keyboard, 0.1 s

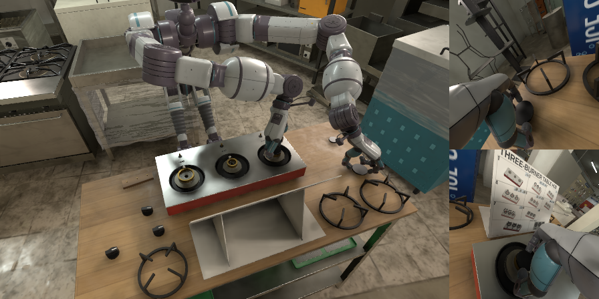R 174 719 719, -1 100 -1, -51 -1 -86, 26, tips 25 26 134, 25 90 135, 9 55 78. L 527 810 697, 3 100 -1, -93 3 37, 35, tips 23 -21 139, 23 -97 141, 8 -54 93. Base. Camera 817, -2 70 71, 100 2 0

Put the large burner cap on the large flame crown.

R> x16
